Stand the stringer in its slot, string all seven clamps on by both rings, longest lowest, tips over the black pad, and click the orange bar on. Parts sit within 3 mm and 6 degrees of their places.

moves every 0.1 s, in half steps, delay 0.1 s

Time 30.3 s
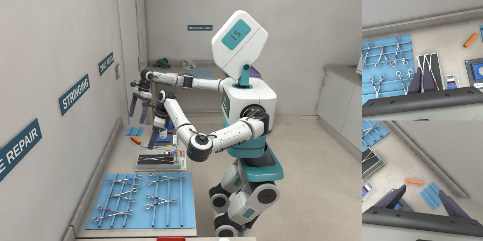C525 R434666600472593477437500578112e511626656 L463665523467594499499501600008e514626461

L496506520
hold
hold
hold
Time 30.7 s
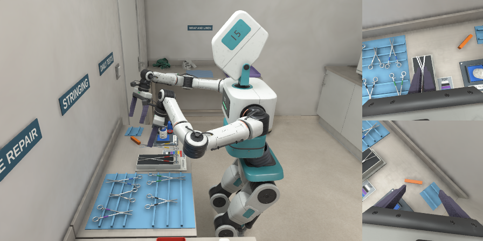C525 R434666600472593477437500578112e511626656 L462666527467594499499501600008e513626463

L500508500
L500518500
L500530500
L501538499
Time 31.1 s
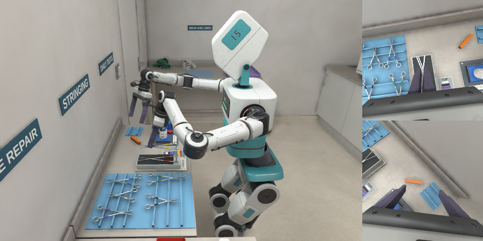C525 R434666600472593477437500578112e511626656 L462669527467594499499500600008e514628462

L501542499
L500542500
L500540500
L500538500
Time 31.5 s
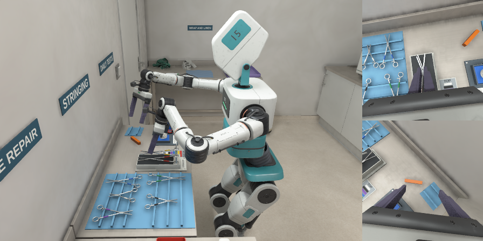C525 R434666600472593477437500578112e511626656 L462678527467594499499501600008e515632461

L500530500
L500520500
L500510500
hold
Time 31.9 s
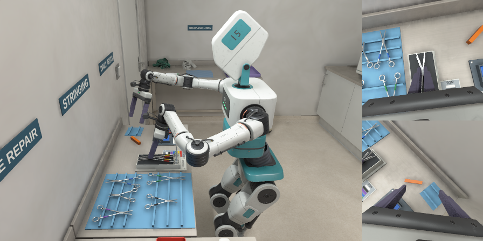C525 R434666600472593477437500578112e511626656 L462684527467594499499501600008e516635461

hold
L500500500500500500518
hold
hold
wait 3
